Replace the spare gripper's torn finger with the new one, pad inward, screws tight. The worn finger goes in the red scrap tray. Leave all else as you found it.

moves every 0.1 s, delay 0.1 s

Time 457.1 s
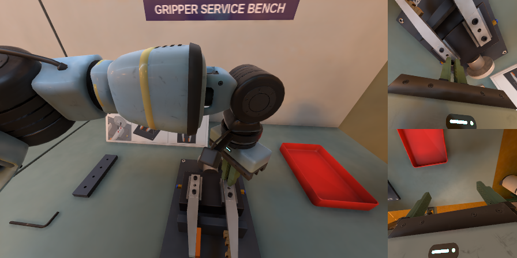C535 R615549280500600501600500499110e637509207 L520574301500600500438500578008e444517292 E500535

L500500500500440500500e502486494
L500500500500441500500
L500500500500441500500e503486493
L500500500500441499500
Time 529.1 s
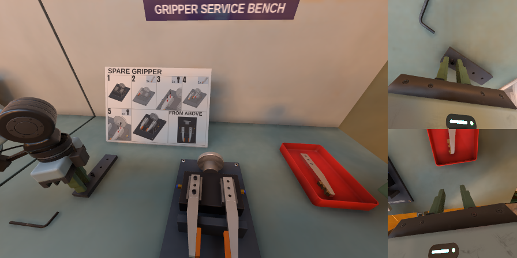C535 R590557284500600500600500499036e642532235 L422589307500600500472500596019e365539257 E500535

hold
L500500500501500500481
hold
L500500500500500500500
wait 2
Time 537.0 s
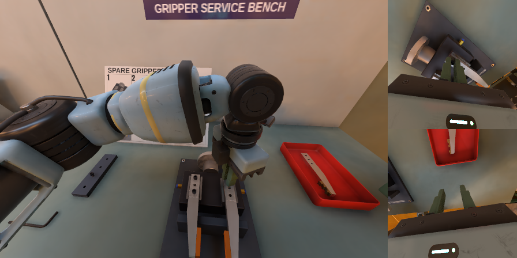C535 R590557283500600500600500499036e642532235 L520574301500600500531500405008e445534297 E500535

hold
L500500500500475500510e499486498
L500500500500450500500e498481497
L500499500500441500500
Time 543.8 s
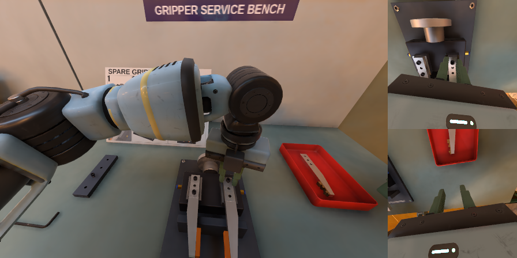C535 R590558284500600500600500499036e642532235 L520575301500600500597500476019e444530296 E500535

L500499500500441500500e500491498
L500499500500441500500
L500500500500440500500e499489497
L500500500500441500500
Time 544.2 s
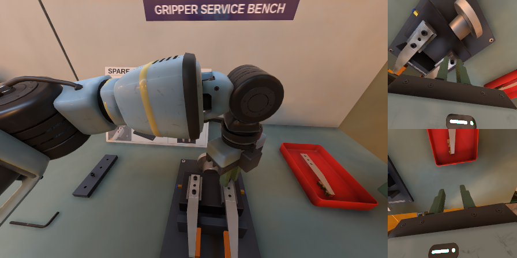C535 R590557284500600500600500499036e642532235 L520574301500600500579500561019e444526295 E500535

L500499500499441500500e499490497
L500500500499441499500
L500500500500441500500e499488496
L500500500500441500500
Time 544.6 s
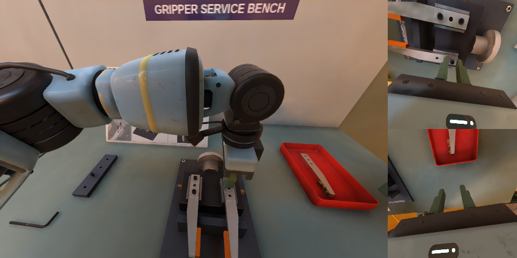C535 R590557284500600500600500499036e642532235 L520574301500600500502500600019e444521294 E500535

L500499500500440500500e501486495
L500500500500441500500
L500500500499441500500e501486494
L500500500499441499500
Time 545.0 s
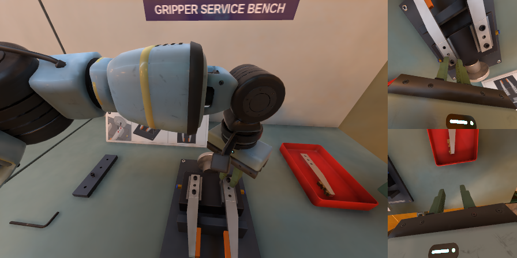C535 R590557284500600500600500499036e642532235 L520574301500600501423499564019e444516292 E500535

L500500500500441500500
L500500500500441500500e503484492
L501500500500441500500
L500499500500441500500
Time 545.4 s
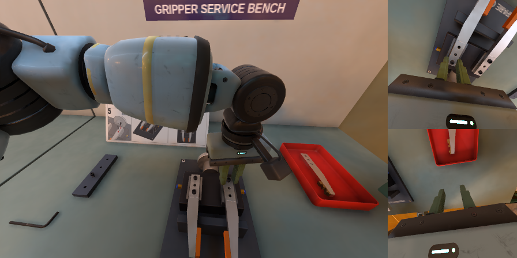C535 R590557284500600500600500499036e642532235 L520574301500600500402500480019e445509289 E500535

L500500500500440499500e503483490
L500500500500440499500
L500499499500445500500
L500500499500466500500e504490493
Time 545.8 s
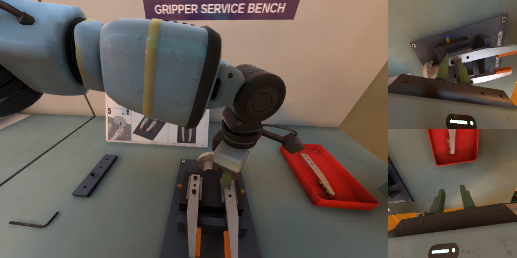C535 R590557284500600500600500499036e642532235 L520574301500600500455500411019e447502285 E500535

L500500500500488500500
hold
hold
L500500500500525500481
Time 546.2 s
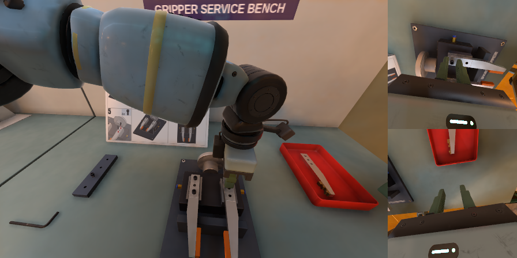C535 R590557284500600500600500499036e642532235 L520574301500600500484500401019e448500283 E500535

L500500500500550500500e494514510
L500500501500559500500
L500500500500559500500e495516510
L500500500500559500500
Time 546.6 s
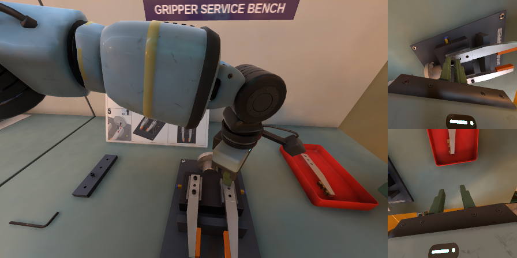C535 R590557284500600500600500499036e642532235 L520574301500600500431500427009e446505286 E500535

L500500500500559500500e497515508
L500500500500559500500
L500500500500559500500e498513506
L500500500500559500500
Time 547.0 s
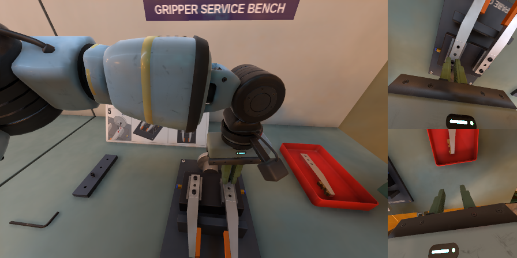C535 R590557284500600500600500499036e642532235 L520574301500600500400500508009e444512290 E500535

L500500500501559500500
L500500500501559500500e499512505
L500500500500559500500
L501500500500560500500e500512504
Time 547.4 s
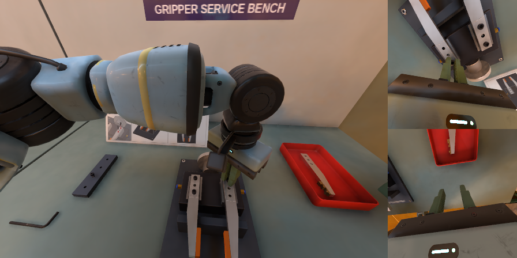C535 R590557284500600500600500499036e642532235 L520574301500600500443500582009e444518293 E500535

L501500500500559500500
L501500500500559500500e502510503
L501500500501559500500
L500500500501560500500e500507502
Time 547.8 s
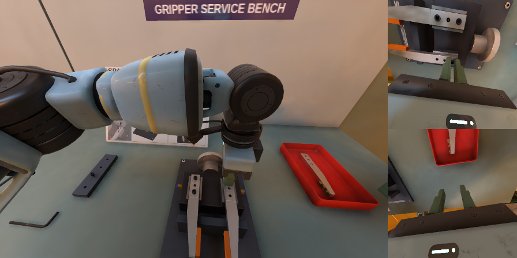C535 R590557284500600500600500499036e642532235 L520574301500600500529500596009e444523294 E500535

L500500500500559500500
L500500499500559500500
L500500499500560500500e500509502
L500500499500559500500
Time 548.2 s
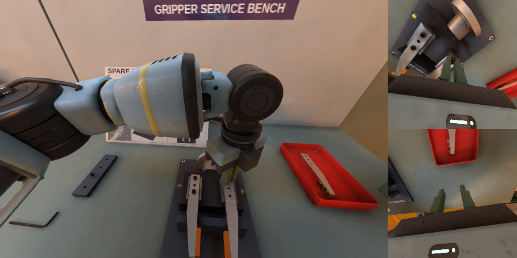C535 R590557284500600500600500499036e642532235 L520574301500600500593500537009e444527295 E500535

L500500499500559500500e501505501
L500500499500560500500
L500500499500559500500
L499500499500559500500e500506501
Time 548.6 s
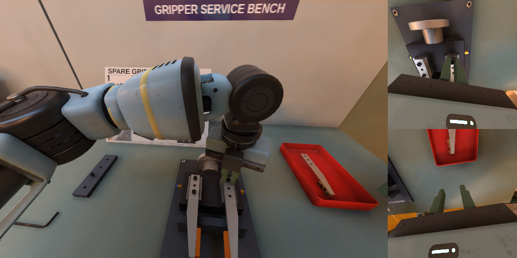C535 R590557284500600500600500499036e642532235 L520574301500600500587500450009e444530296 E500535

L499500499500555500500
L499500500500534500500
L499500500500512500500
hold
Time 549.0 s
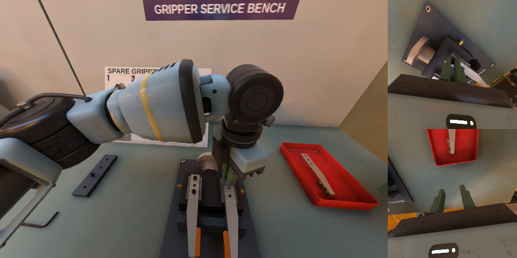C535 R590557284500600500600500499036e642532235 L520574301500600500531500405009e445533296 E500535

hold
L499500500500475500510
L499500500500450500509e500493499
L500500500500441500500
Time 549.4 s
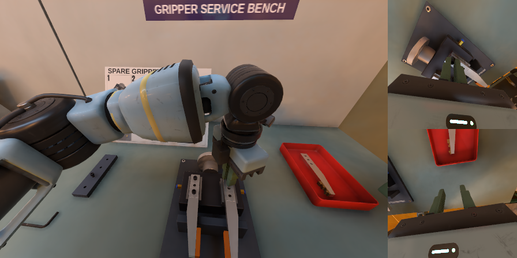C535 R590557284500600500600500499036e642532235 L520574301500600500543500410013e445533296 E500535

L500500499500441500500e498490498
L500500499499441500500
L500499500499441500500
L500500501500441500500e500490498
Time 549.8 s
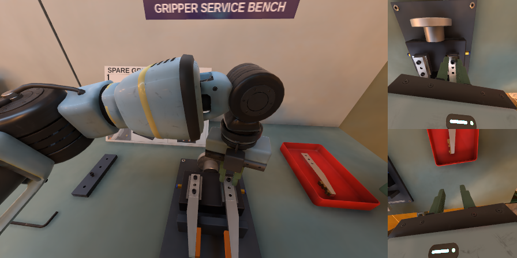C535 R590557283500600500600500499036e642532235 L520573301500600500597500477018e444528296 E500535

L500501500500441500500
L500500500500441500500
L500500500499441500500e501492498
L501499500499440500500
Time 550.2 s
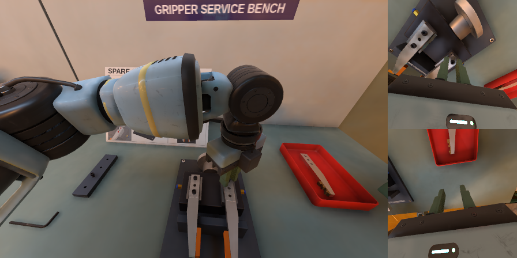C535 R590557284500600500600500499036e642532236 L520574301500600500579500561018e444526295 E500535

L500500500500440500500e501489497
L500500500500441500500
L500499500500441500500e499488496
L500500500500441500500
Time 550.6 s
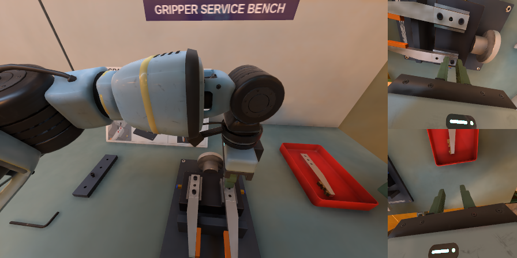C535 R590557284500600500600500499036e642532235 L520574301500600500502500600018e444522294 E500535

L500500500500441500500e501486495
L500500500500441499500
L500499500500441499500e500487495
L500500500499441500500
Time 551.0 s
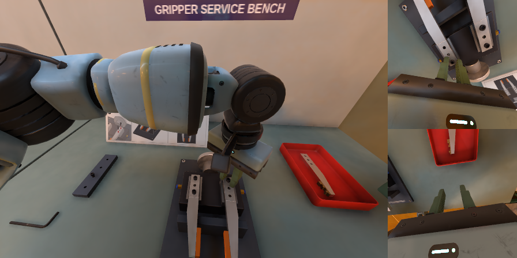C535 R590557284500600500600500499036e642532235 L520574301500600501423499564018e444516292 E500535

L500500500499440500500e502485493
L500500500500440499500
L500499499500441499500
L500500499500441500500e504484491
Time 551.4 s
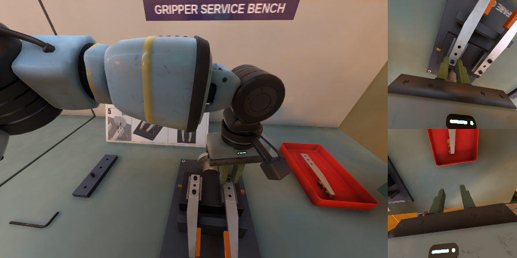C535 R590557284500600500600500499036e642532235 L520574301500600500402500480018e445510289 E500535

L500500500500441500500
L500500501500441500500e505484490
L500500500499445500500
L500499500500466499500
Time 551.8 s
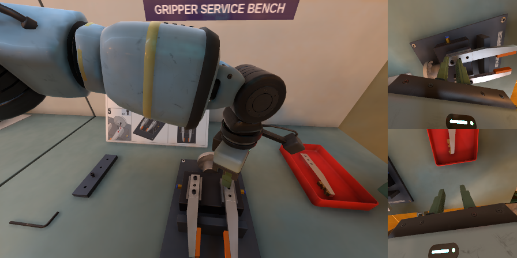C535 R590557284500600500600500499036e642532235 L520574301500600500455500411018e447503285 E500535

hold
L500500500500498500500
hold
hold
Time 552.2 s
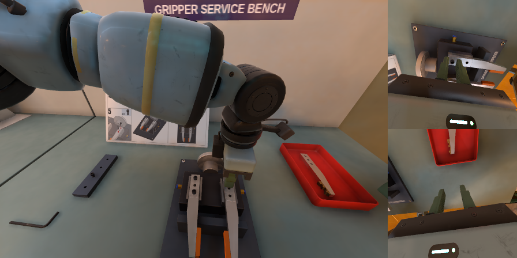C535 R590557284500600500600500499036e642532235 L520574301500600500484500401018e447501284 E500535

L500500500500526500482e498505503
L500500500500550500500
L500500501500558500500e495516510
L500500500500559500500
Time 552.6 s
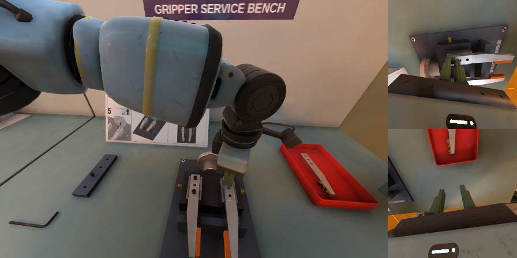C535 R590557284500600500600500499036e642532235 L520574301500600500450500414009e446504285 E500535

L500500500501559500500e496515509
L500500500500559500500
L500500500500560500500e497514507
L500500500500560500500
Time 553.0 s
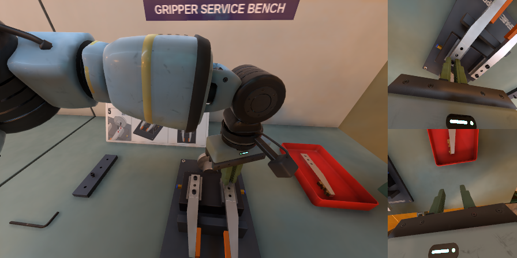C535 R590557284500600500600500499036e642532235 L520574301500600500401500485009e445511290 E500535

L500500500500559500500
L500500500500559500500e499512505
L500500500501559500500
L500500500501559500500
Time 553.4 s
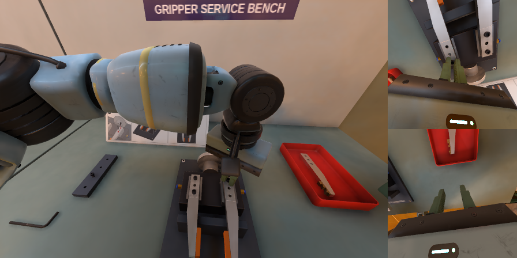C535 R590557284500600500600500499036e642532235 L520574301500600500427500568009e444517292 E500535

L500500500500559500500e499512504
L500500500500559500500
L500500500500559500500e501510503
L500500500500559500500
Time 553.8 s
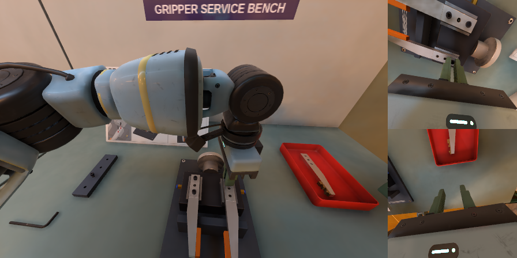C535 R590557284500600500600500499036e642532235 L520574301500600500507500600009e443522294 E500535

L500500500501560500500e501507502
L500500500501560500500
L500500500501559500500
L500500500500559500500e501508502
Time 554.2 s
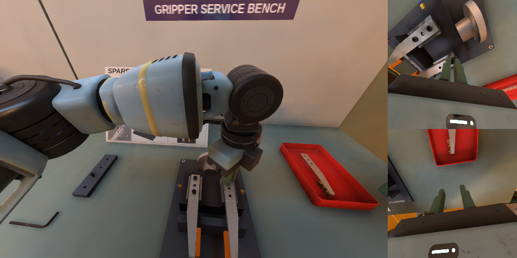C535 R590557284500600500600500499036e642532235 L520574301500600500583500557009e444526295 E500535

L500500499500559500500
L500500499500559500500e501506501
L500500499500559500500
L500500499501559500500
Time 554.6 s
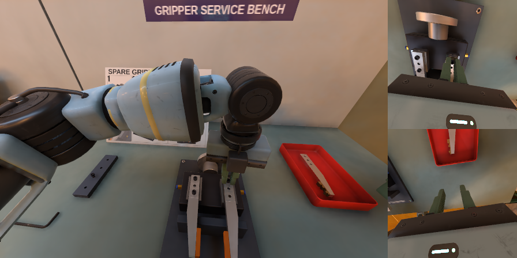C535 R590558284500600500600500499036e642532235 L520574301500600500596500471009e444530296 E500535

L500500500501559500500e501506501
L499500500500555500500
L499500500500535500500
hold
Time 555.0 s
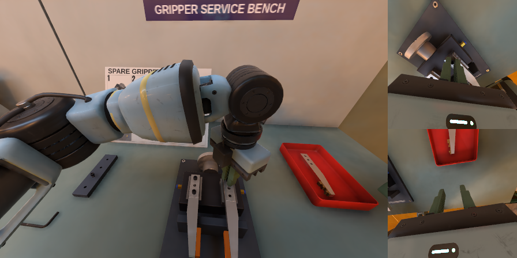C535 R590557284500600500600500499036e642532235 L520574301500600500540500408009e445533297 E500535

hold
L499500500500500501500
hold
hold
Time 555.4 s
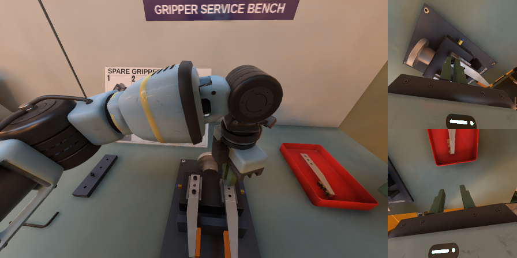C535 R590557284500600500600500499036e642532235 L520574301500600500529500404009e445534297 E500535

L499500500500475500510e498494499
L499500500500450500500e499487498
L500499500500441500500e498479496
L501499500499441500500
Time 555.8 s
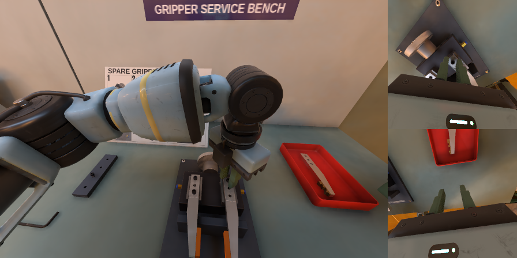C535 R590557284500600500600500499036e642532235 L520574301500600500561500421019e444531296 E500535

L500500500499441500500e499487497
L500501500500440500500
L500499500500440500500e499489497
L500499499500441500500
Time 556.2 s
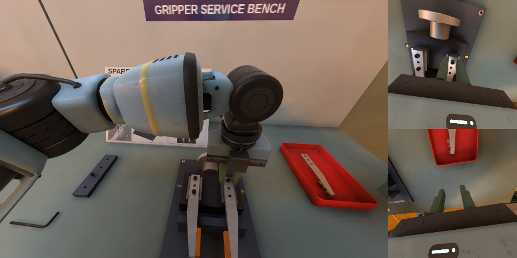C535 R590557284500600500600500499036e642532235 L520574301500600500600500499019e444525295 E500535

L500500500500444500500
L500500500500447500500
L500500500500447500500
L500500500500443500500
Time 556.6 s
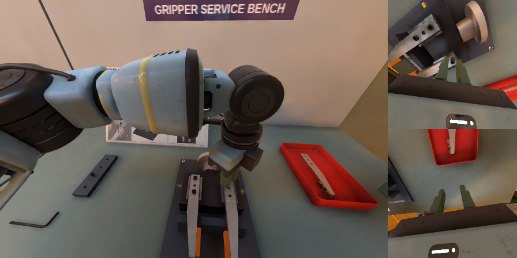C535 R590557284500600500600500499036e642532235 L520574301500600500567500574019e444521294 E500535

L500500500500441499500e500488496
L500500500500441499500
L500499500499441500500e501485494
L500500500499441500500
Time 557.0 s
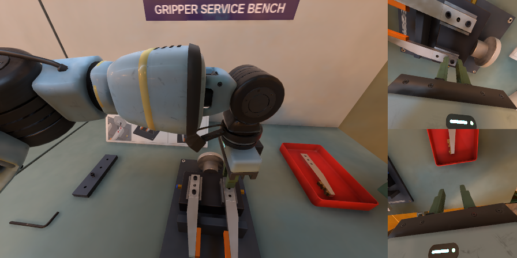C535 R590557284500600500600500499036e642532235 L520574301500600501486499599019e444517292 E500535

L500500500500441500500
L500500500500441500500e502487494
L500500500500441500500
L501499500500441499500e503483491
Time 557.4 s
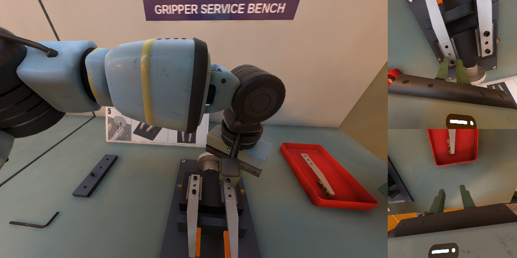C535 R590557284500600500600500499036e642532235 L520574301499600500414499551019e445511290 E500535

L500500500500441499500
L500500500499441500500e504483490
L500500500499440500500
L500499500500440500500
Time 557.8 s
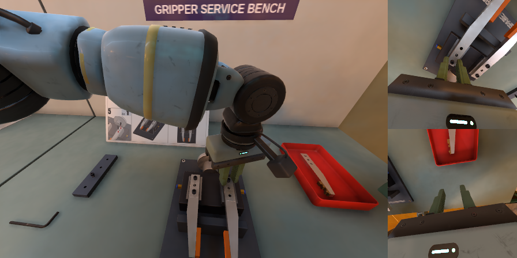C535 R590557284500600500600500499036e642532235 L520574301500600500406500465019e446504286 E500535

L500500500500441500500e506483487
L500500500500442499500
L500500500500459500500
L500500500500483500500
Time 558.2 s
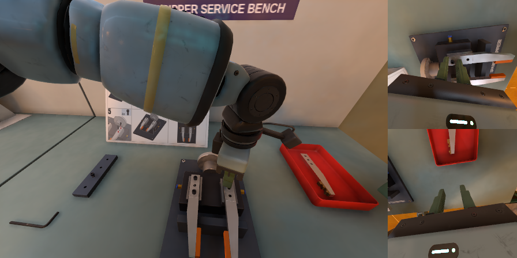C535 R590557284500600500600500499036e642532235 L520574301500600500469500405019e449497281 E500535

hold
hold
L500500500500525500481e493514511
L500500499500550500500e487529522
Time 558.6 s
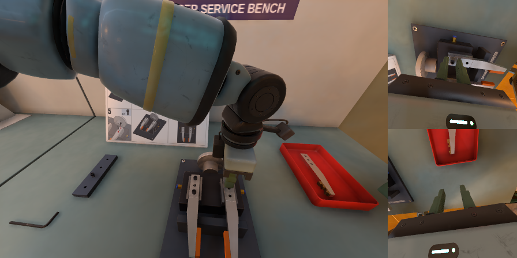C535 R590557284500600500600500499036e642532235 L520574301500600500484500401019e450496280 E500535

L499500500500559500500
L499500500500559500500
L500500500501559500500
L500500500500559500500e497516508
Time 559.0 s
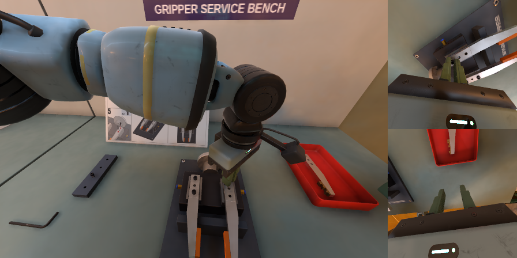C535 R590557284500600500600500499036e642532235 L520574301500600500417500444008e445507288 E500535

L500500501500559500500
L500500501500559500500e498515507
L500500501500559500500
L500500501501559500500e499512505
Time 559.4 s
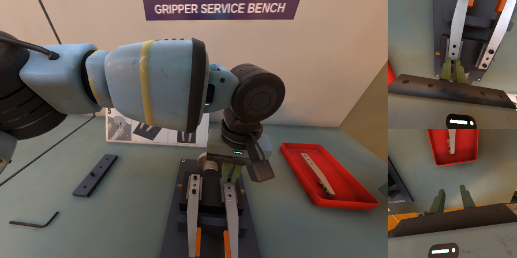C535 R590557284500600500600500499036e642532236 L520574301500600500404500529008e444514291 E500535

L500500501501559500500
L500500500500559500500e500511504
L501500500500556500500
L501500500500553500500e499504501
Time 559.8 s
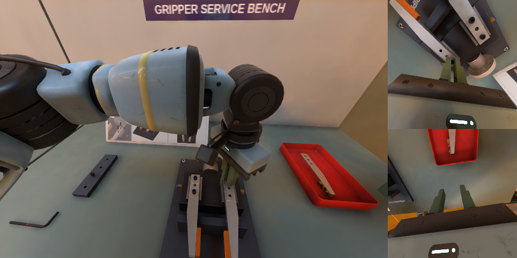C535 R590557284500600500600500499036e642532235 L520574301500600500463500593008e444520293 E500535

L501500500501554500500
L501500500501557500500e501506502
L501500500500559500500
L501500499500559500500e500508502
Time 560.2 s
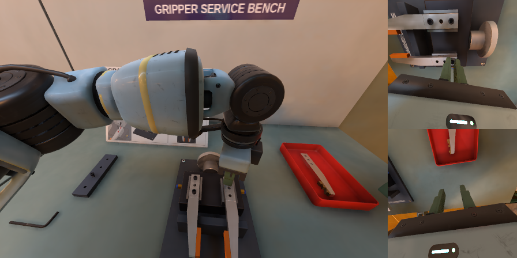C535 R590557284500600500600500499036e642532235 L520574301500600500544500590008e444523294 E500535

L500500499500559500500
L500500499500560500500e499508502
L500500499500560500500
L500500499500559500500
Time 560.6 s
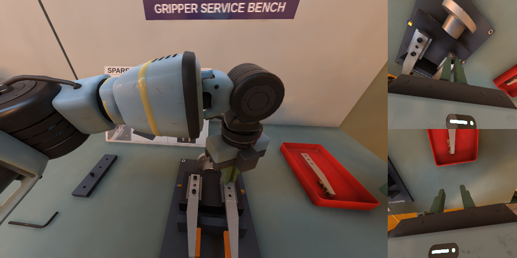C535 R590557284500600500600500499036e642532235 L520574301500600500598500522008e444526295 E500535

L500500499500559500500e501509502
L500500499500559500500
L499500499500559500500e500505501
L499500499500559500500
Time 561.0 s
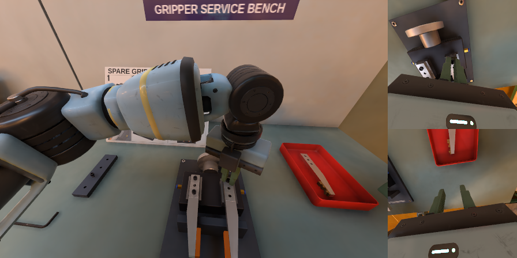C535 R590557284500600500600500499036e642532235 L520574301500600500578500438008e444531296 E500535

L499500499500541501500
L499500500500517501500
L499500500500504500500
hold
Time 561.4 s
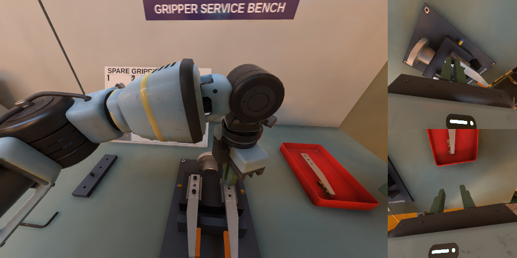C535 R590557284500600500600500499036e642532235 L521574301500600500530500405008e445532296 E500535

L499500500500499500510
L499500500500482500500
L499500500500459500500e498494499
L500500500499446500500
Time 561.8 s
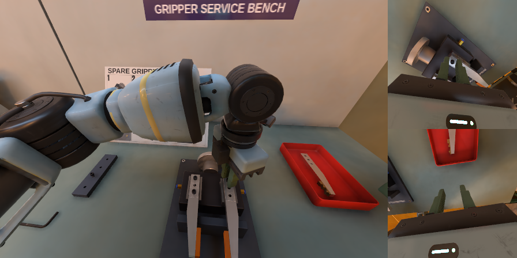C535 R590557284500600500600500499036e642532235 L520574301500600500539500408018e445532296 E500535

L500500499499443500500e499490498
L500500500500443500500
L500499500500443500500
L500500500499442500500e499491498
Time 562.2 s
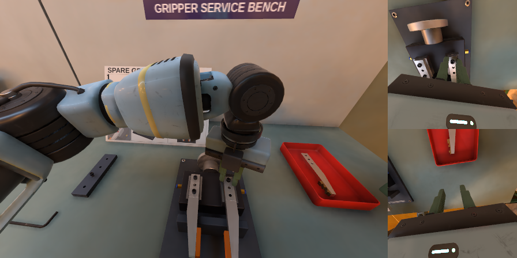C535 R590557283500600500600500499036e642532235 L520573301500600500594500467018e444528295 E500535

L500500500499442500500
L500500500500443500500
L500500500500443500500e500492498
L500499500500442500500
